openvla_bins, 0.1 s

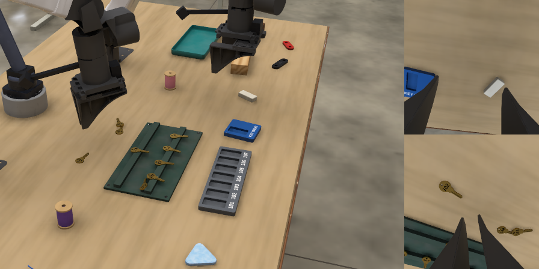R -244 -26 1149, 6 81 58, -41 -51 76, 16. L 40 -170 1307, -2 84 54, 31 -51 81, 75. Camera 684, 4 -84 -54

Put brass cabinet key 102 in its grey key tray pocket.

128 131 128 128 118 123 55 128 128 128 128 128 128 255
